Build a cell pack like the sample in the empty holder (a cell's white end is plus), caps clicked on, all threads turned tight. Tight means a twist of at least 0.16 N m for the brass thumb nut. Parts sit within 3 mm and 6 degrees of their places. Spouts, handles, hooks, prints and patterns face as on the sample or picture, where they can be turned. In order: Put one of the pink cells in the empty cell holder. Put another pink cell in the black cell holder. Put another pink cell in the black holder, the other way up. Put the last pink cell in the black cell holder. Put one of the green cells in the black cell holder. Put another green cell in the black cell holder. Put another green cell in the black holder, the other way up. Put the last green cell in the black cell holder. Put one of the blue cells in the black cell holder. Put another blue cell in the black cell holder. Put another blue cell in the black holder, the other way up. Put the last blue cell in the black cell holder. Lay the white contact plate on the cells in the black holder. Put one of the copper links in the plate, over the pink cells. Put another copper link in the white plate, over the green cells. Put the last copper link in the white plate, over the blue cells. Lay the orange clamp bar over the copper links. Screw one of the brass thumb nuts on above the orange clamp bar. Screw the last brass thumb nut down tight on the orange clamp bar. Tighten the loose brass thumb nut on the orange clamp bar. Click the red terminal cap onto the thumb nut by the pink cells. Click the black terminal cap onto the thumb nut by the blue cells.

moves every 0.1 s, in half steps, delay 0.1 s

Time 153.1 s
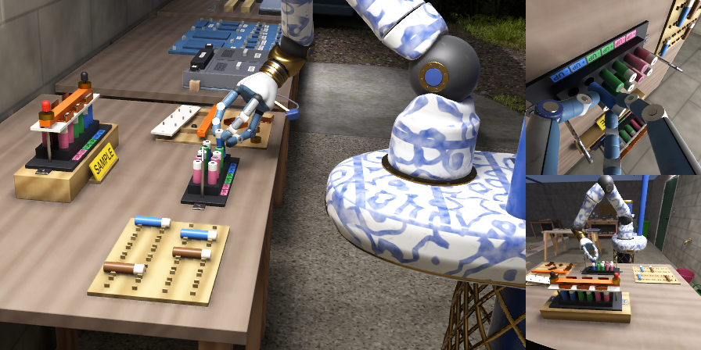C523 R486617580439563452450422462022t500471647i514504650m487505650e521515558

R502508499
R496508498
R492506499502502499500
R492506499
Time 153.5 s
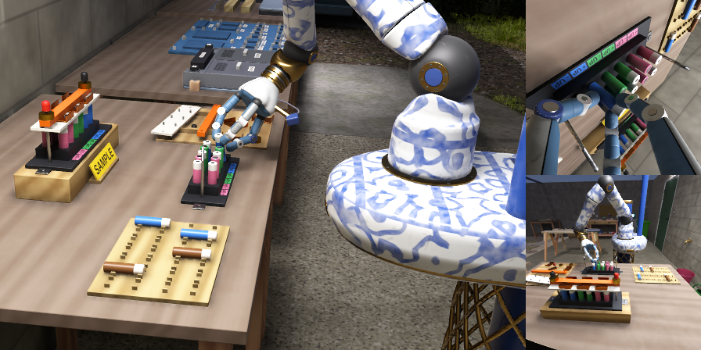C523 R486619579438564454447423464022t500471647i514504650m487505650e520516558

R493506498500500500500
R497506500
R500504500
R500502500
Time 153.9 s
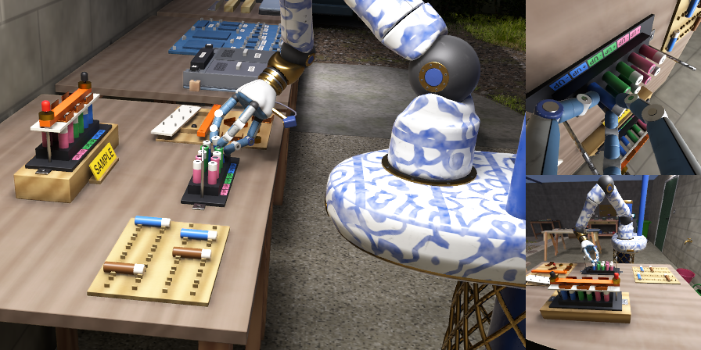C523 R485620579438564454447423464022t500471647i514504650m487504650e520516558

hold
R500500500
hold
R501500502502500499500
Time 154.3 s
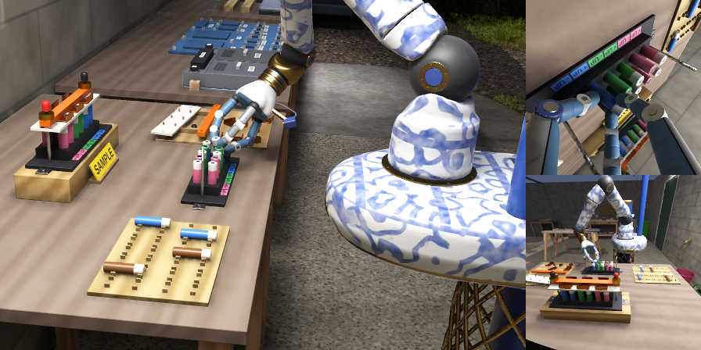C523 R485621579438564454447423464022t500471647i514504650m487504650e520517558

R505500503507500489500
R509500505515500480500
R508504504518500475500
R504506502520498474500
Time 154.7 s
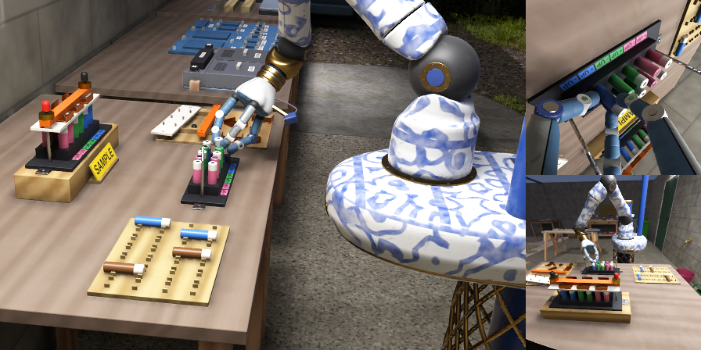C523 R486621580445572459440431459022t500471647i514504650m487505650e519514555

R500506500520498474500
R497504500518500475500
R497502500513500484500
R498500501
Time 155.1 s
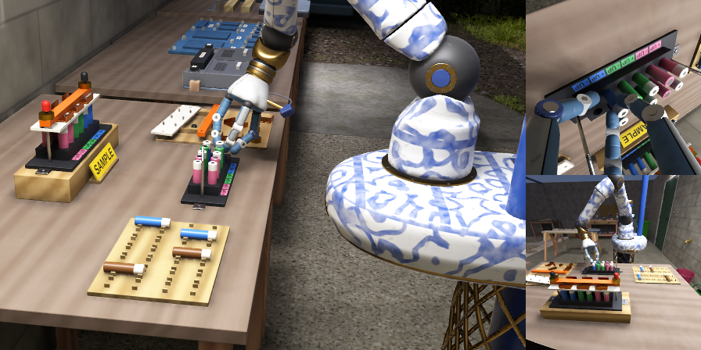C523 R487623580460586469429450450022t500471647i513504650m488506650e516511543

hold
hold
Rt500488500i504503501m496503501
Rt500473501i507504500m493504500
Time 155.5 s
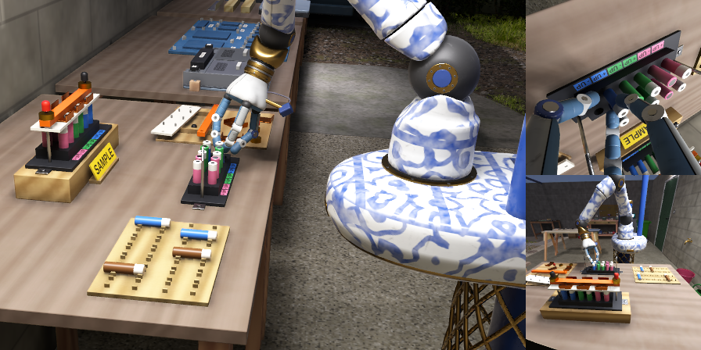C523 R487623580460587470429450450022t500471647i513504650m488506650e516511543

Rt500473500i509506500m490506500
Rt500479499i507504500m495503500
Rt500490499i501502499m500501499
Ri497500498m503499498
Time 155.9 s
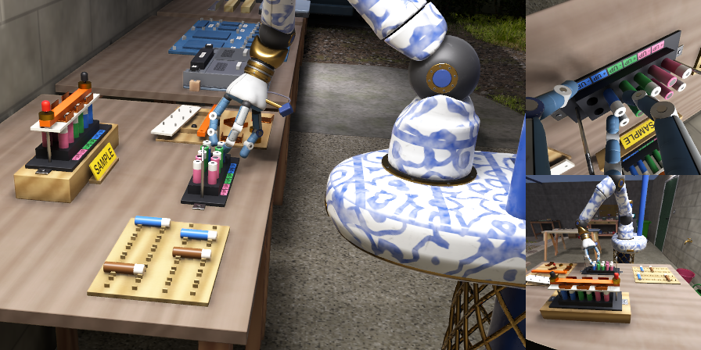C523 R487623580460587470429450450055t500441647i522510650m480510650e516511543

Ri496500498
Ri498500498m501500498
hold
Ri500501499m499501499
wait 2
R500484500e501494489
